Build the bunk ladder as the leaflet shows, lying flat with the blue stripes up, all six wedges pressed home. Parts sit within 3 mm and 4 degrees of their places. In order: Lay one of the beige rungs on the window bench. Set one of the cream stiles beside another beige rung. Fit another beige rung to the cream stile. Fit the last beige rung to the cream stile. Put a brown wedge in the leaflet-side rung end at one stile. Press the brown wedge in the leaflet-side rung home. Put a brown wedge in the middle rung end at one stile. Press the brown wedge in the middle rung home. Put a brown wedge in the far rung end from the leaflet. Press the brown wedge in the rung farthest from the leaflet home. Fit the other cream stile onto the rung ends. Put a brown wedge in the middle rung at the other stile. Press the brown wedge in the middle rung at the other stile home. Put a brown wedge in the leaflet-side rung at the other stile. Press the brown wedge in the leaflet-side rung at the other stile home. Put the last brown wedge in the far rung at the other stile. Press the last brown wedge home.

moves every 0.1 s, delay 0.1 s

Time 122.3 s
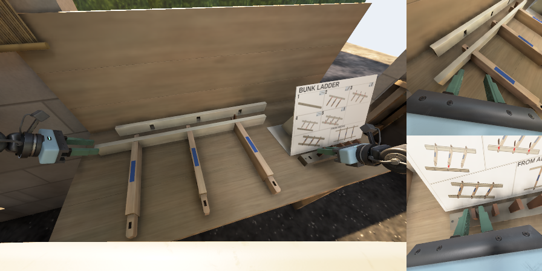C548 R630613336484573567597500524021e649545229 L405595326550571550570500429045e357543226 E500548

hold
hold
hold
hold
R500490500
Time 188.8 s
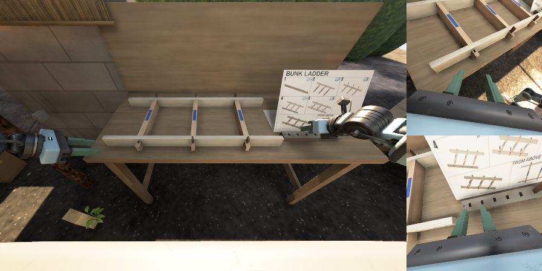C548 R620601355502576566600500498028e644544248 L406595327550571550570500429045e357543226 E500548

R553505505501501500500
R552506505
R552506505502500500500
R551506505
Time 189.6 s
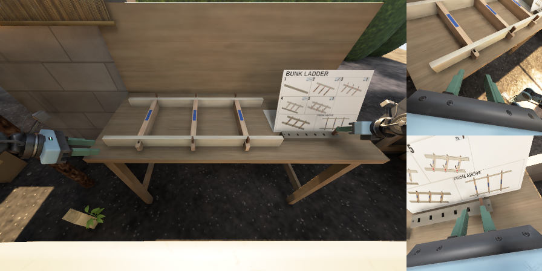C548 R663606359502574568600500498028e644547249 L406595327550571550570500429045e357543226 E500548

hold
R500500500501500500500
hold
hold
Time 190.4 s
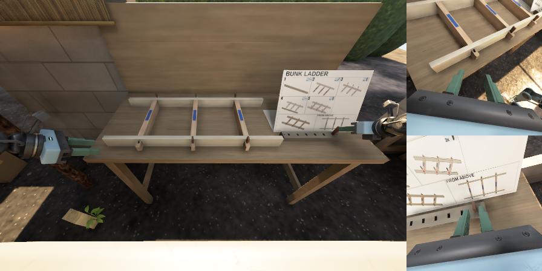C548 R667608362501573568600500498021e642549254 L406595327550571550570500429045e357543226 E500548

R500511511
R501508508
R501505504
hold
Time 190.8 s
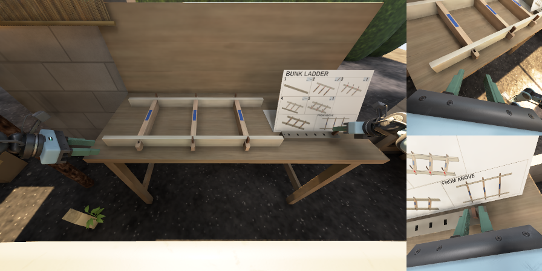C548 R667613367501573568600500498021e638553261 L406595327550571550570500429045e357543226 E500548

hold
R500499500500500499479
hold
R500500500
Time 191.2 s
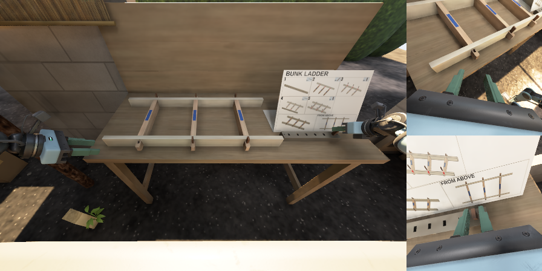C548 R667614367502573568600500498017e637553261 L406595327550571550570500429045e357543226 E500548

hold
hold
hold
R500490500e502492499
R499480500e504486496
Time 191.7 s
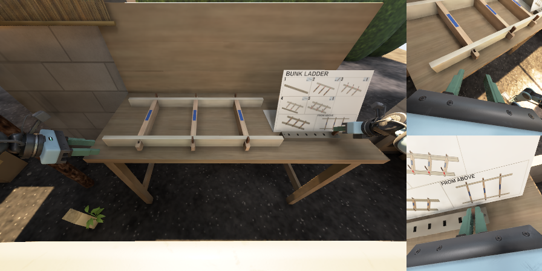C548 R667613367502573568600499498006e637553261 L406595327550571550570500429045e357543226 E500548

R492473499
R483473499500501501500
R469476499500502501500
R456483498500502500500
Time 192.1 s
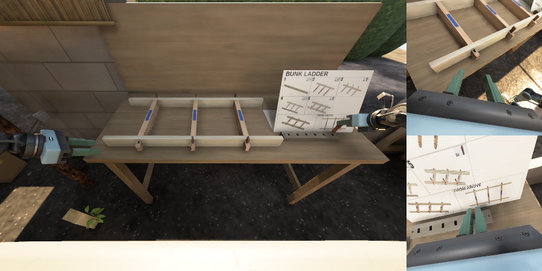C548 R662602367503573568600500496006e640547258 L406595327550571550570500429045e357543227 E500548

R449488497501503500500
R448491497501503500500
R448494497501503500500
R448496497500504501500
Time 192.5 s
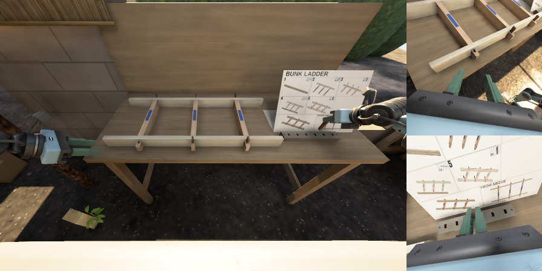C548 R640597366506573569600499493006e643542253 L406595327550571550570500429045e357543227 E500548

R448496498500504501500e496496509
R448496498500503500500e494496513
R448497497501503500500e492498516
R448498497501504500500e490499518
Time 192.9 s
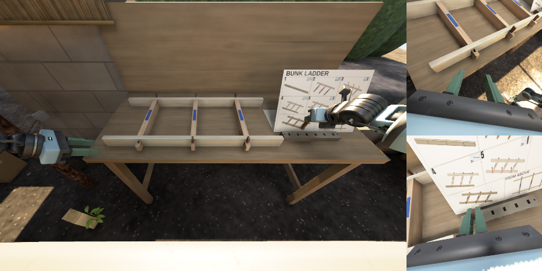C548 R617595365509572569599499487006e641540256 L406595326550571549570500429045e357543226 E500548

R448499497500504500500e487500522
R448499498500503500500e485500524
R448500497500503500500e482501527
R449499497501503500500e479500528
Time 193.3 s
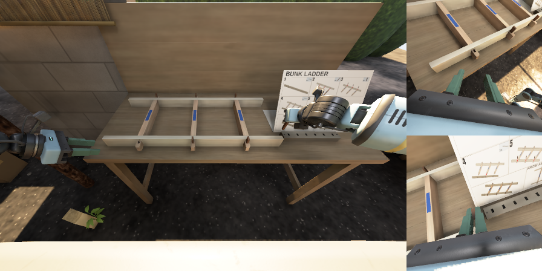C548 R591594363513572569598499481006e633540269 L406595327550571549570500429045e357543226 E500548

R449499497501503500500e476500529
R448500497500503500500e472501530
R448501497500504500500e468502531
R448499498501504500500e465501530
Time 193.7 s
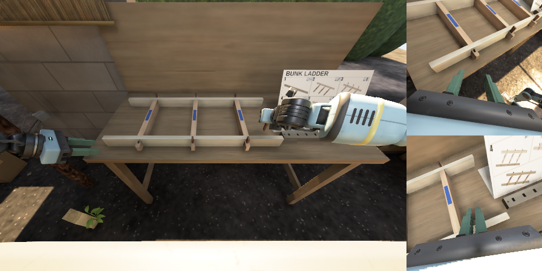C548 R572594363516571568597500477006e625541278 L406595327550571550570500429045e357543226 E500548

R448501497500503500500e462502529
R449500497500503500500e459502527
R449501497501503500500e456503525
R448500498501503500500
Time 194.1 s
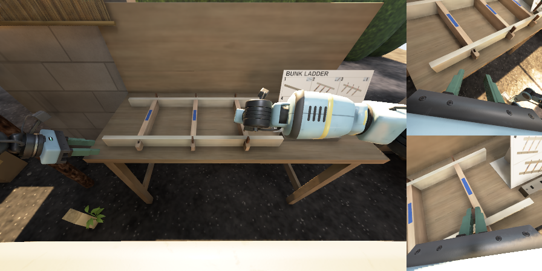C548 R549594361520571568596500472006e609541291 L406595327550571550570500429045e357543226 E500548

R448501497501503500500
R448500497501503500500
R449501497501503500500e450504513
R449501497501503500500e447502510
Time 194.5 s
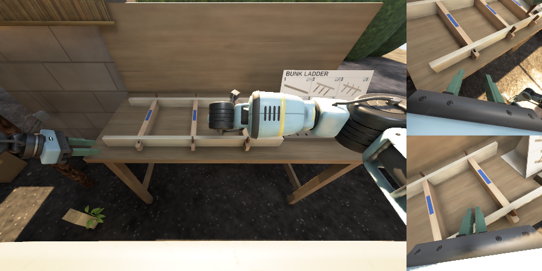C548 R526595360523570568594500467006e588544300 L406595327550571550570500429045e357543226 E500548

R449500497501503500500
R451500497500503500500
R462500498500502500500
R474500499501501500500
